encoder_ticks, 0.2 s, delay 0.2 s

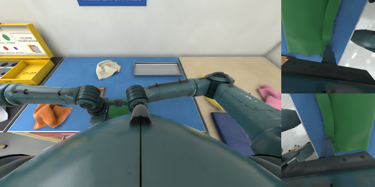R joints 66 13 -92 118 65 -94 15, 271 16 814, 0 1 -100, 100 -1 0, 0. L joints 72 52 -99 138 64 -83 -2, 273 166 814, 1 0 -100, -100 1 -1, 0. Torso joints 358. Base. Head 0 54. Camera 102 0 1275, 58 0 -81, 0 -100 0
2797,2199,1001,3396,2793,977,2222,0,2864,2645,924,3622,2780,1102,2025,0,358,0,0,2048,2048,2666

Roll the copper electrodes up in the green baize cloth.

2795,2197,999,3399,2793,977,2226,0,2862,2648,922,3626,2779,1102,2026,0,357,0,0,2048,2048,2666
